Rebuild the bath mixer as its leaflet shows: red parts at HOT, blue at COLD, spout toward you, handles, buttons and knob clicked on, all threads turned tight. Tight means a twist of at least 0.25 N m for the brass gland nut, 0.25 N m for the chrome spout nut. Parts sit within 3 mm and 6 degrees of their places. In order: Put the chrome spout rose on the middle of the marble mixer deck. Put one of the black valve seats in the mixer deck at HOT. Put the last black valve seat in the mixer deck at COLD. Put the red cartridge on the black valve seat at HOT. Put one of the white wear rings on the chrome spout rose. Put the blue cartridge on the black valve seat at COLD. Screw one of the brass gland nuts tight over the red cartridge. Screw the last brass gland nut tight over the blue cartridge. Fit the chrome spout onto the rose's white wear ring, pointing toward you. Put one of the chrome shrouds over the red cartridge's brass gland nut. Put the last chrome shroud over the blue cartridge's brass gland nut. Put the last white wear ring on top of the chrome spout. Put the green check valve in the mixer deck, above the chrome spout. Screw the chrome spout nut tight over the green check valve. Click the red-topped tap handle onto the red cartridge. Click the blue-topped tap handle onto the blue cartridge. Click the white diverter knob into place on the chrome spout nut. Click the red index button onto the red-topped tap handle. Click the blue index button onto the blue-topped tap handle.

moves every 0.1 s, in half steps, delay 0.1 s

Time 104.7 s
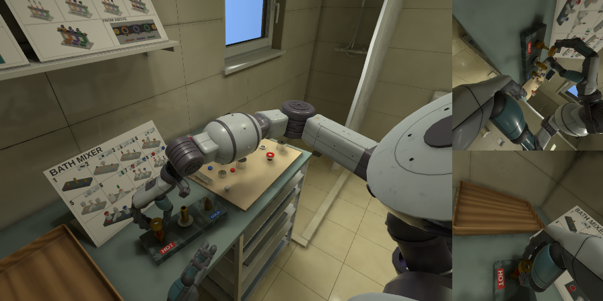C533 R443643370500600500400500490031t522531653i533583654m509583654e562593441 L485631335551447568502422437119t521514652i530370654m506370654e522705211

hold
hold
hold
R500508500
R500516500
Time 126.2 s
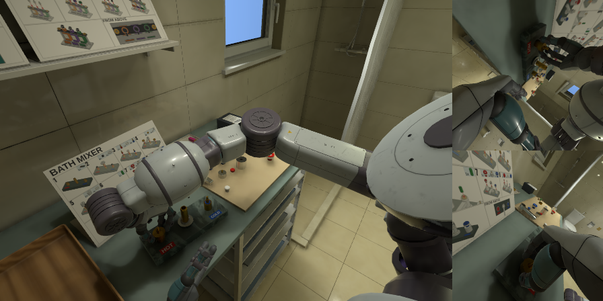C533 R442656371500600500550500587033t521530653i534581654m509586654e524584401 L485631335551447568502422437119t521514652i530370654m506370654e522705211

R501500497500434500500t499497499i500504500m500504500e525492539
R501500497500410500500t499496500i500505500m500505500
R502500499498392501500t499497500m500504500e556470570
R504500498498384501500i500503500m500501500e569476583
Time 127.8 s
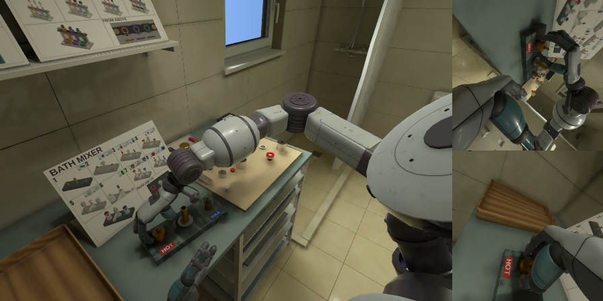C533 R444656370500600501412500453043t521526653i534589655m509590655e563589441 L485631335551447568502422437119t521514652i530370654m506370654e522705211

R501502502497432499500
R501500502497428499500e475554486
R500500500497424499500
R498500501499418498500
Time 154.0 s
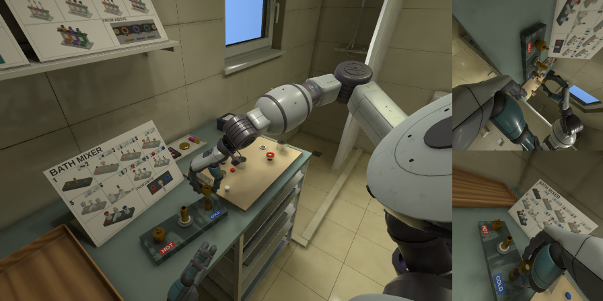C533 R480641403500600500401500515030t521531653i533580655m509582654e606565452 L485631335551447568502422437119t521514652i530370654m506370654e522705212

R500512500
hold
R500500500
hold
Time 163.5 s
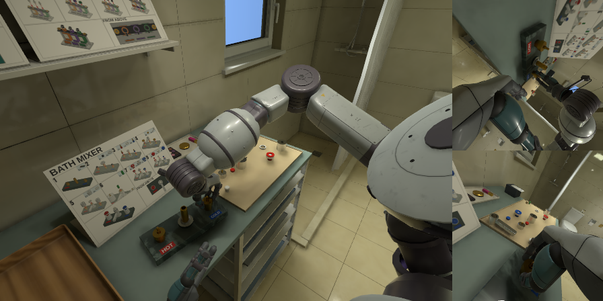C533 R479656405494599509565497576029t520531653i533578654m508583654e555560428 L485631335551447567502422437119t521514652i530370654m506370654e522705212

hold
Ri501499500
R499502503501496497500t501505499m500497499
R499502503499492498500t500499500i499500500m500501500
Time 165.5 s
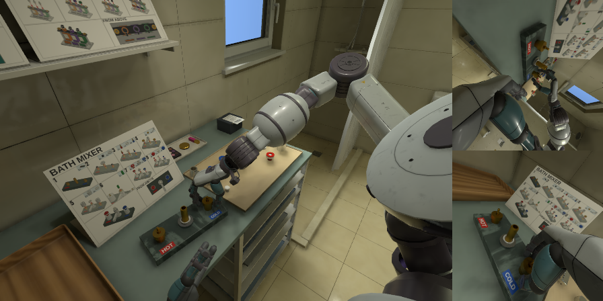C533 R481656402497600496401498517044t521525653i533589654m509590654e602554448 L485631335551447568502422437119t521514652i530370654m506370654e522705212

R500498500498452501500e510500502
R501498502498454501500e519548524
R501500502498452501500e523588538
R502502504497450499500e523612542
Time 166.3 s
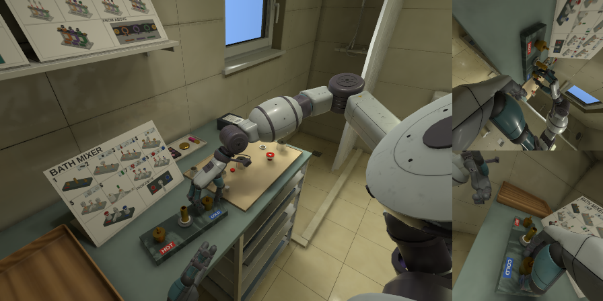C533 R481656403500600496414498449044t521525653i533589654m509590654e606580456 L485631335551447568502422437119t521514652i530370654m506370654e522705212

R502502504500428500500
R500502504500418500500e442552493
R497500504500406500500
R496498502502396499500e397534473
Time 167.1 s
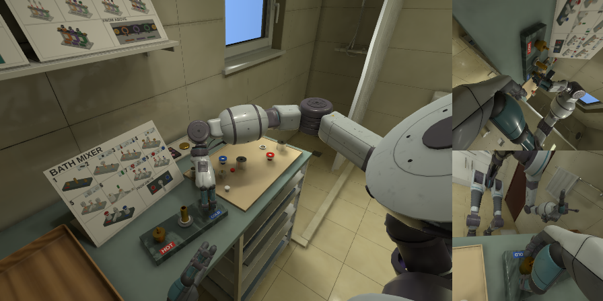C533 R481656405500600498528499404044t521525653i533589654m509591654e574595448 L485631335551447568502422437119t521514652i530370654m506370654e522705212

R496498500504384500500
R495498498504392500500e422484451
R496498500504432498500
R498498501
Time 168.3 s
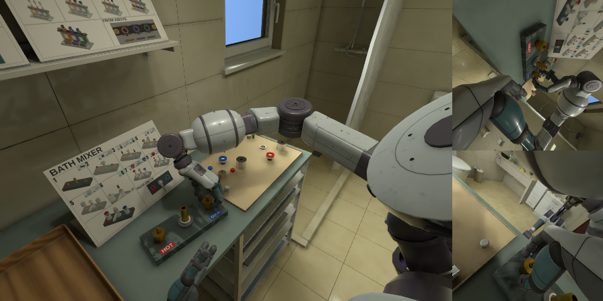C533 R481656405500600500588500453039t521528653i533586654m509588655e559589439 L485631335551447568502422437119t521514652i530370654m506370654e522705212

R498498501500506500500t500503500i500496500e504482500
R498500501500506500500t500503500i500495500m500501500e505494502
R501502502500506500500t500505500i500494500e504500503
R501500502500510500500i500499500
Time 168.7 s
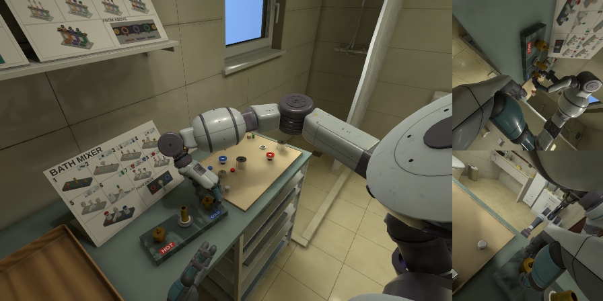C533 R481656405500600500586500449033t521532653i534582655m509589655e560587439 L485631335551447568502422437119t521514652i530370654m506370654e522705212

R500500500500522500500t500499500i500499499
R502500499500538500500t501504499i500497499m500496499
R502500499500570500500t501510497i499493498m500493498e548510531
R502500499501598502500t501515496i499491498m499491497
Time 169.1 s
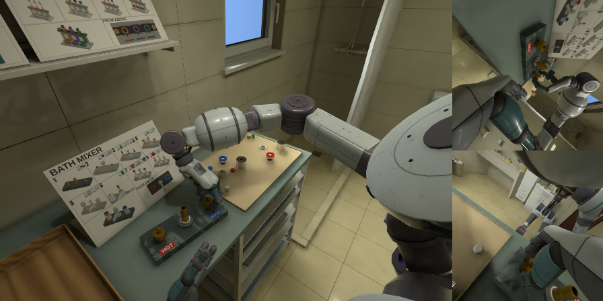C533 R481656405500600500574500433031t521533653i534581654m509588655e565589442 L485631335551447568502422437119t521514652i530370654m506370654e522705212

R503500501499614503500
R502500499499620503500t501513497i498491498m499491498e612502553
R500500500498620501500e618484546
R499500498499618503500
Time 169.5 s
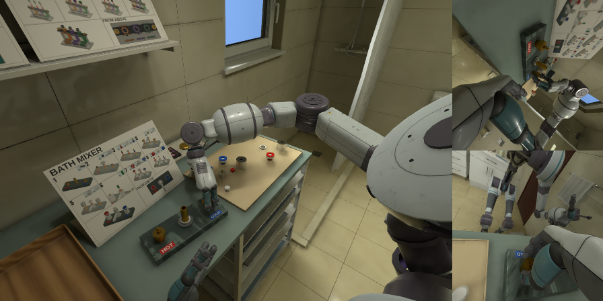C533 R482656404501600502504501400028t522535652i534580655m509587654e585588452 L485631335551447568503422437119t521514652i530370654m506370654e522705212

R498500501498608505500e603464527 Le503500501
R496500502498594505500
R496500502499584503500e561436504
R496500505499574503500
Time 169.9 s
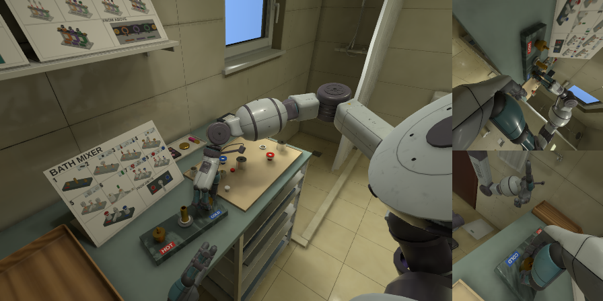C533 R482656403501600500437501422028t523535653i534580655m509587655e601579455 L485631335551447568503422437119t521514652i530370654m506370654e522705212

R497500504502562504500t498513496m500493497
R497500506502554504500e513420482
R497500506501554502500
R497500506501552502500e493416470
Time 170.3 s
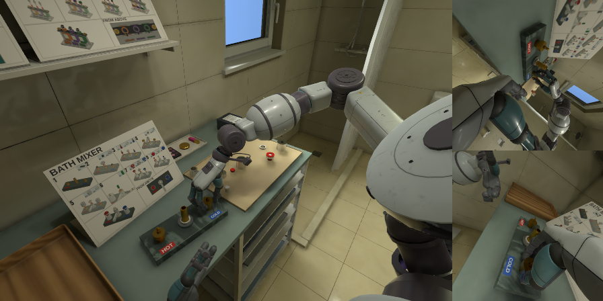C533 R481656402501600499408500461028t523535653i534580655m509587654e604563451 L485631335551447567502422437119t521514652i530370654m506370654e522705212

R497500506503550501500e497450481
R498502505504550500500e499496498
R498502508504550500500e502532512
R498500508503550501500e500546516
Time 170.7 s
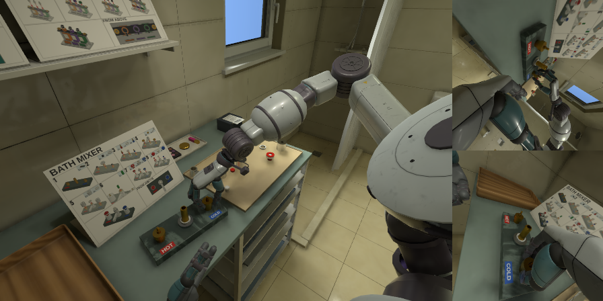C533 R481656402501600499400500491028t522535652i534580655m509587654e604560450 L485631335551447568502422437119t521514652i530370654m506370654e522705212

R498500508503556501500e492564518
R498502508503574501500t497513497m500493498e475576516
R498500508503590501500
R498500508504604498500
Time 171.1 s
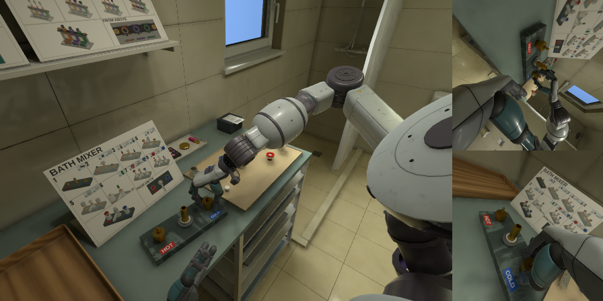C533 R480656402500600498406500535028t522534653i534580655m509587654e599572453 L485631335551447568502422437119t521514652i530370654m506370654e522705212

R497500506504612498500e392488463
R498502508505618497500
R500500509505620497500e378492445
R502500508504622495500e382496441
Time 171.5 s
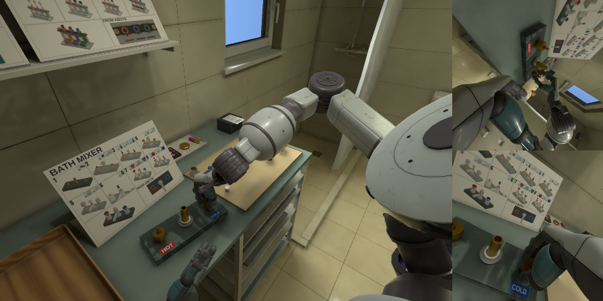C533 R479656402499600498459501591028t522534653i534579655m509586654e577572445 L485631335551447567502422437119t521514652i530370654m506370654e522705212

R504502507504622495500e391466429
R504502507503620494500e404436418
R506500506503620494500e417434417
R505500504503588496500t498515496i499493498m500496499e446458442
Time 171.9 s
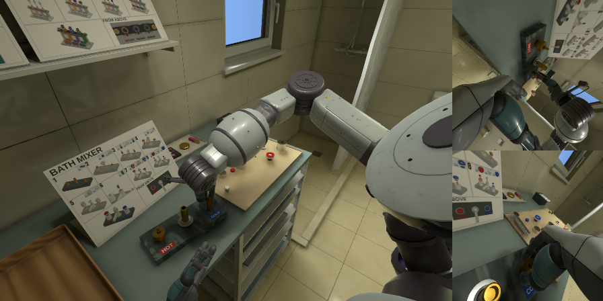C533 R479656404498600499542502591028t521533653i534578654m509585654e558562431 L485631335551447567502422437119t521514652i530370654m506370654e522705212

R505500502503542496500
hold
hold
R504500500499494498500t500514497i499495499
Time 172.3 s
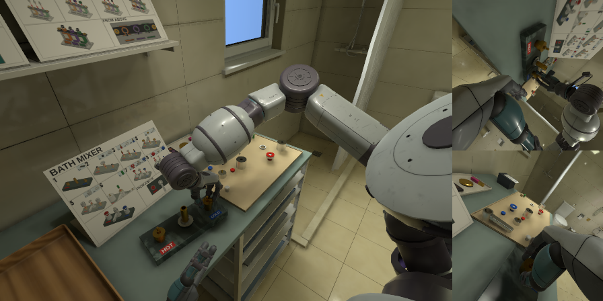C533 R479656404499600500567500575029t520533653i534577654m509586654e555560428 L485631335551447568502422437119t521514652i530370654m506370654e522705212

R504500500499490498500t500506499i499498500m500498500
R504500500499486498500t500499500i500500499m500501500
R504500498501480497500i500501500
R504500498500462500500t499500500e514486504
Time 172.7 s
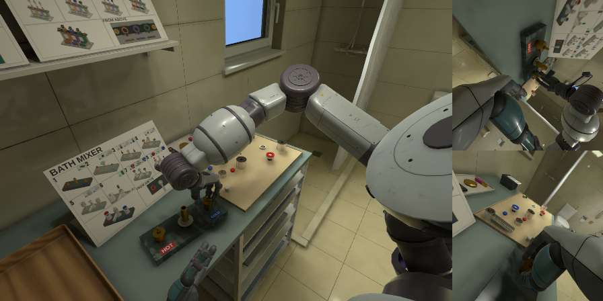C533 R479656404500600500562500579031t521531653i534578654m509586654e556560428 L485631335551447568502422437119t521514652i530370654m506370654e522705212

R503500496500438500500t499500500i500501500m500502500
R503500496500412500500t499499500i500502500m500503500e550474525
R504500498500392500500t499496499i500507499m500506500e569474536
R504500498498382501500t499495499i499511499e588478546
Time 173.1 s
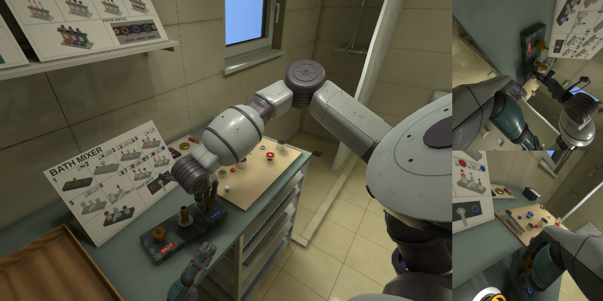C533 R479656404500600500519500598035t521529653i534581655m509589654e564555432 L485631335551447568502422437119t521514652i530370654m506370654e522705212

R505500497498378501500t500496499i500509500m500502500
R505498497498378501500t500499500i500504501m500499500e617504562
R505500497498380501500t501501501e622514562
R504498498497388504500m500498500e614518552
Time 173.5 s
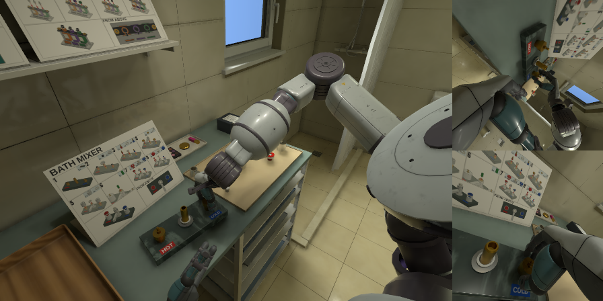C533 R480656403502600500439501580046t520525653i534590655m509591654e585555443 L485631335551447568502422437119t521514652i530370654m506370654e522705212

R504500500497396504500
R504500503497410504500e580516530
R502498504497428504500e552498513
R501498502498440501500e530484502
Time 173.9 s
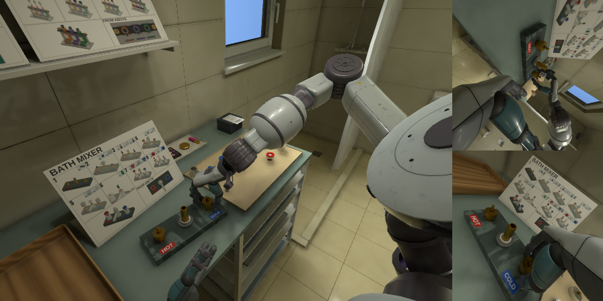C533 R481656403501600501403500524043t521526654i534590655m509590654e600557448 L485631335551447568503422437119t521514652i530370654m506370654e522705212

R502498499498444501500
R500500500498446501500e520518512
R500500504498446501500e521548523
R500500504498446501500
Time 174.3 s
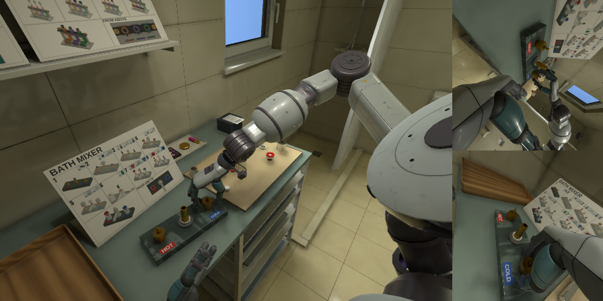C533 R481656403501600501401501486043t521526654i534590655m509590654e604559450 L485631335551447568502422437119t521514652i530370654m506370654e522705212

R501500502498446501500
R501500502498446501500
R501500502498442501500
R499500503498434501500e483576514
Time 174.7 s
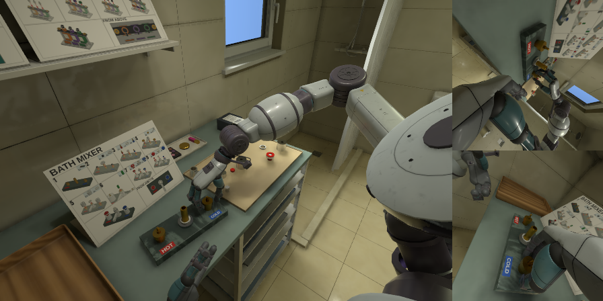C533 R481656403500600501413500451043t521526654i534590655m509590654e605573455 L485631335551447568502422437119t521514652i530370654m506370654e522705212

R500500504497428499500
R499500503499422498500
R499500503500412500500e434556492
R497502504500402500500
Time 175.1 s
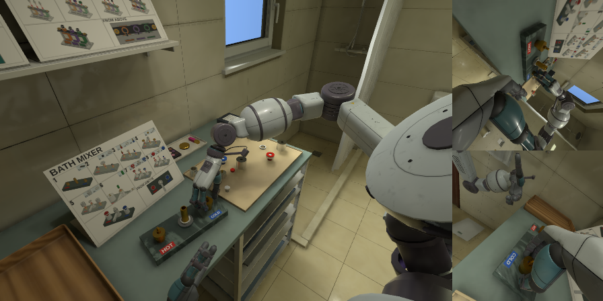C533 R482656404500600500448500414044t521526654i534590655m509590654e597587455 L485631335551447568502422437119t521514652i530370654m506370654e522705212

R497502504499390498500e395534470
R496502502499384498500e382520459
R494500501502380499500e382504450
R496500502502380499500e387498445
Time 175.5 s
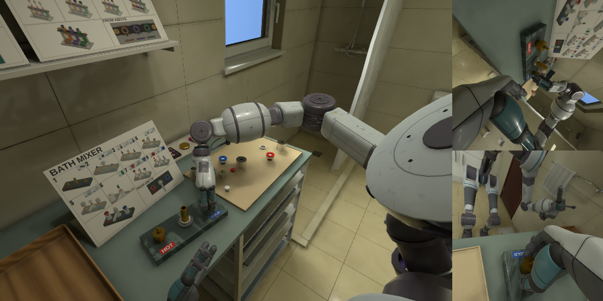C533 R481656405499600499522499402044t521526654i534590655m509591654e576592449 L485631335551447568502422437119t521514652i530370654m506370654e522705212

R496500500504378498500
R496500500503384496500m499499500e413490447
R495500498503422496500
R497498499504466498500
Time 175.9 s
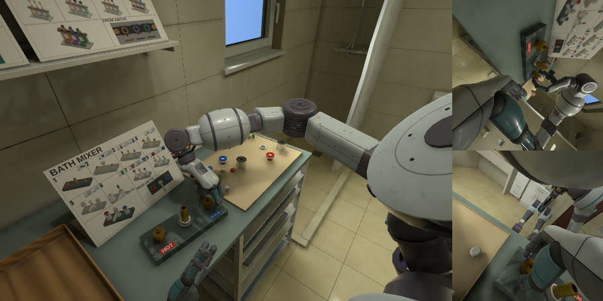C533 R481656405499600498586500449043t521526654i534590655m509590654e560591440 L485631335551447568502422437119t521514652i530370654m506370654e522705212

hold
Rm501500500
Rt500502500i500498500m501499500
R497502499500502500500t500506500i500494500m501496500e496492497
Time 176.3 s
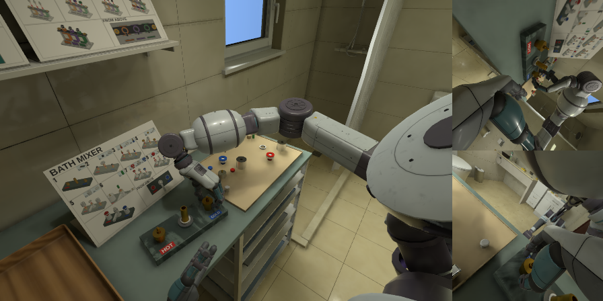C533 R481656405500600500589500455043t521526654i534590655m509590654e559591439 L485631335551447568502422437119t521514652i530370654m506370654e522705212

R497502499500504500500m500495500e498482496
R500500500500506500500t500506500i500494500m499500500e501476497
R500500500500506500500t500505500i500494500e502482499
R500500500500506500500t500500499i500494500m500501500e503490501
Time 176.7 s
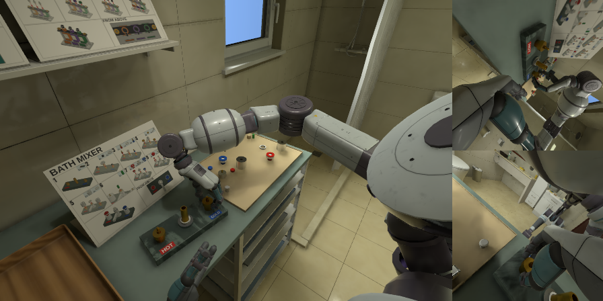C533 R481656405500600500588500452034t521531654i534583655m509588655e559587439 L485631335551447568502422437119t521514652i530370654m506370654e522705212

R500500500500506500500i500497500e504498503
R500498500500506500500t500507498i499497499m500497499e504500503
R500500500500508500500t501512498i499495498m500494498e504502503
R500500500500520500500t501509499i499496499m500496499e511502508
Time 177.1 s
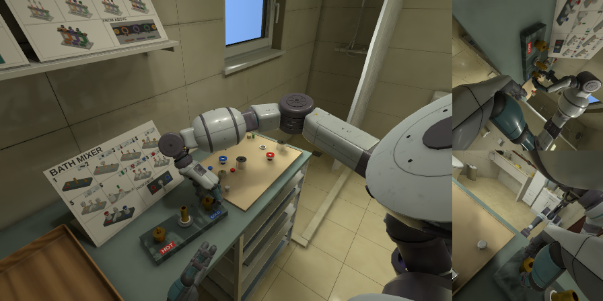C533 R481656405500600500585500447030t521533653i534580655m509588654e560587439 L485631335551447568502422437119t521514652i530370654m506370654e522705212

R502500499500536500500t501509498i499496498m500496499
R504500498500566500500t501509498i499494498m500495499e545504528
R504500498500596500500t501511497
R502500499498614501500
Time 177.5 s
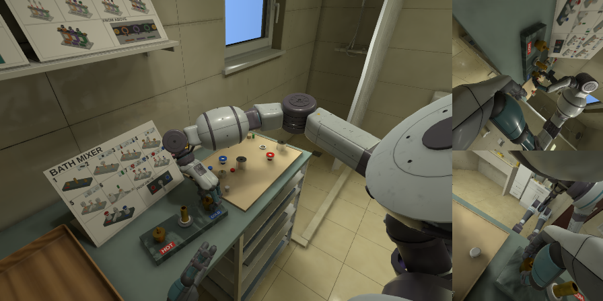C533 R481656405500600501563501422029t521534653i534581654m509588654e568587444 L485631335551447568502422437119t521514652i530370654m506370654e522705212

R502500499498620501500t501512497i499493498m500494498e611510554
R502500499499620503500t501513497i498492498m499493498e619486548
R501500497499618503500t501514497i498491498m499492498
R499498498498608505500e603462527 Le503498501
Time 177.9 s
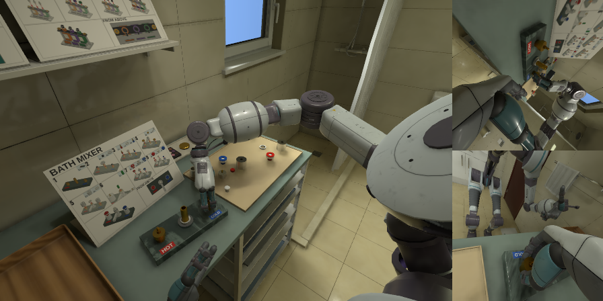C533 R482656404502600502485502401029t522535653i534581654m509588654e590586453 L485631335551447568503422437119t521514652i530370654m506370654e522705212

R497500499498594505500
R496500502500586504500e563432503
R496500502499574503500
R497500504499562503500e525426487
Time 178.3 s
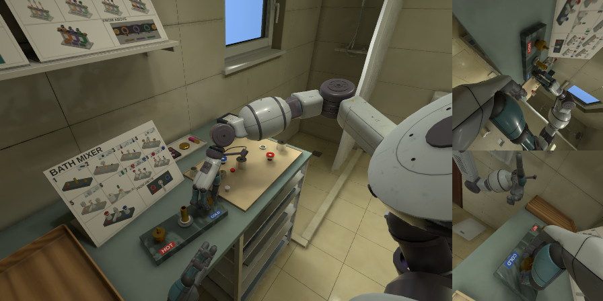C533 R482656403501600500427501432028t522535653i534581655m509587654e603573454 L485631335551447568502422437119t521514652i530370654m506370654e522705212

R496500505501554502500
R496500505502552504500e497410470
R497500506504550503500
R498500505503548501500t499515496e490428469
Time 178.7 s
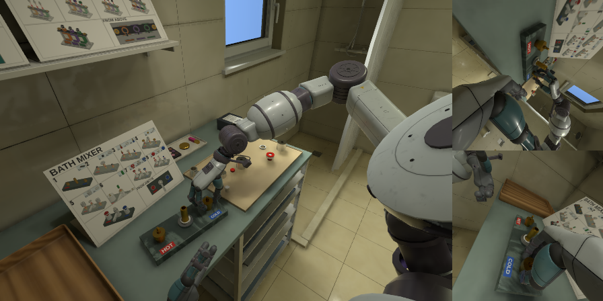C533 R481656402500600499407500464028t523535653i534581655m509587654e603556449 L485631335551447568502422437119t521514652i530370654m506370654e522705212

R498502505503546501500e495472487
R497502506503546501500e501514506
R497502506503546501500e502538517
R497502506503548501500e501554522
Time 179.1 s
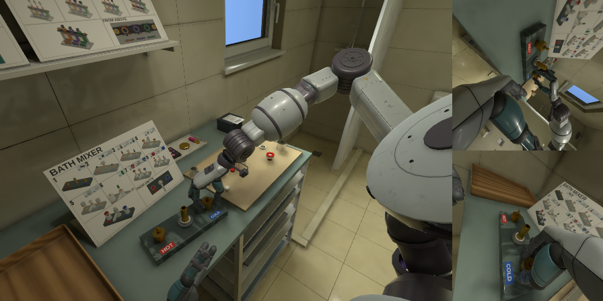C533 R481656402500600499400500496028t522535653i534580655m509587654e602556449 L485631335551447568502422437119t521514652i530370654m506370654e522705212

R497502506503562501500e489582526
R497502506502582499500e467584520
R496502509502598499500
R497502506504608500500
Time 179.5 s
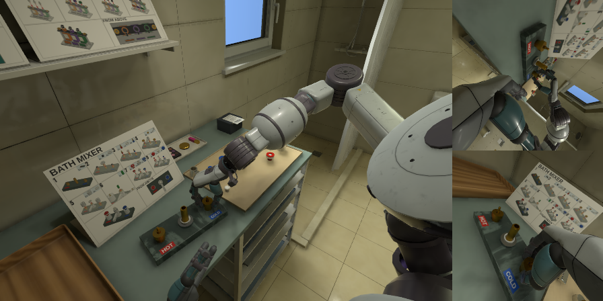C533 R480656402500600498410501543028t522535653i534580655m509587654e596570452 L485631335551447568502422437119t521514652i530370654m506370654e522705212

R497500506506614499500t498515496i498492498m500494498e386484457
R498502508505618497500e375484445
R498500508504620495500e377480436
R500500509504622495500e387494438
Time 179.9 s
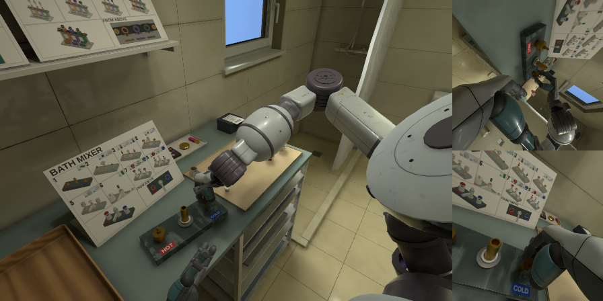C533 R479656403498600498479502598029t522534653i534580655m509586654e574568443 L485631335551447567502422437119t521514652i530370654m506370654e522705212

R502502508504622495500e401482435
R504502507503622496500e412458425
R506500506502608495500e432464437
R505498504502564495500
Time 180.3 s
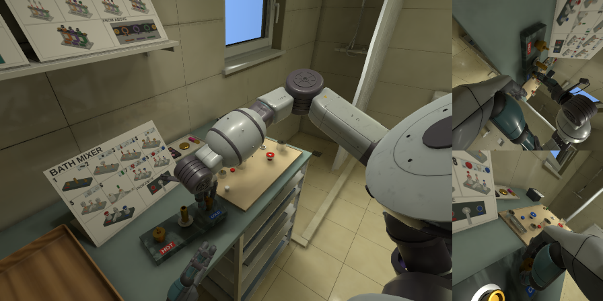C533 R479656404498600499551502586029t521533653i534579655m509586654e557562430 L485631335551447567502422437119t521514652i530370654m506370654e522705212

hold
R505500502501502497500
hold
Rt500511497i499497499m500497499
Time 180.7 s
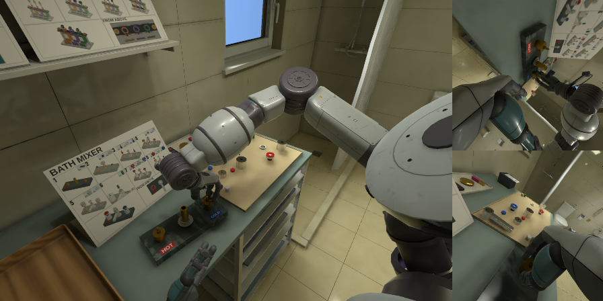C533 R479656404499600500566501575029t521533653i534579655m509586654e555562429 L485631335551447568502422437119t521514652i530370654m506370654e522705212

R504500500499494498500t500503500i500499500m500499500
R504500500500490500500t500499500i500501500m500501500
R504500500500486500500
R504500500500478500500t499500500i500501500m500501500
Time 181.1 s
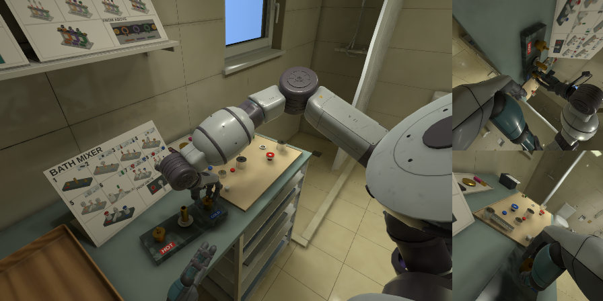C533 R479656404499600500563500577032t521531654i534580655m509587654e556562429 L485631335551447568502422437119t521514652i530370654m506370654e522705212

R502502499499458498500t499500500i500501500m500502500
R501502497499432498500t498498499i500504500m500504500e534478516
R503500496500406500500t499495499i500509500m500506500
R504498498501388502500i500509500m500504500e575472539
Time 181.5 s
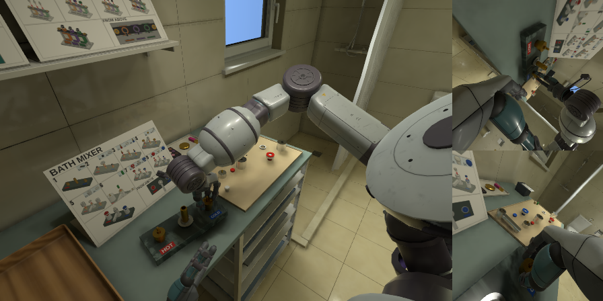C533 R479656404500600500533500594037t521529653i534582655m509589654e562559432 L485631335551447568502422437119t521514652i530370654m506370654e522705212

R504500498498380501500t500497500i500506500e592482548
R503500496498380501500t501500500m500499500e604490553
R505500497498380501500m500498500
R505498497499382503500e623516561
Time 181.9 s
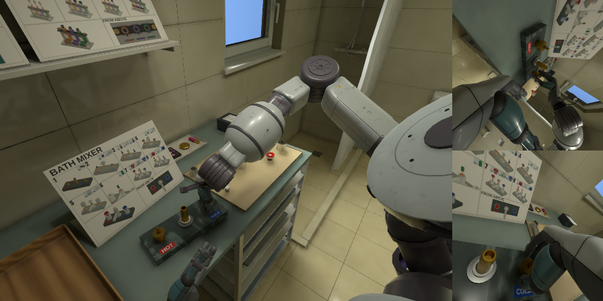C533 R480656403501600500454500589045t521525653i534590655m509592654e581557442 L485631335551447568502422437119t521514652i530370654m506370654e522705212

R504500500497388504500e612518549
R504500500496398502500
R503498501496412502500e576514527
R502498504497428504500e551494511
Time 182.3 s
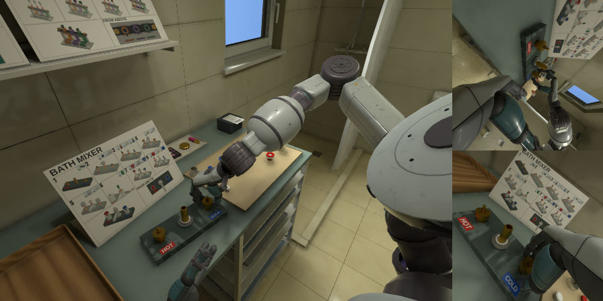C533 R481656403502600501406501534044t521526653i534590655m509591654e599559449 L485631335551447568503422437119t521514652i530370654m506370654e522705212

R502498504497438504500
R503498501498442501500e522492502
R501500502498444501500e517520511
R498498501496444502500e520562525
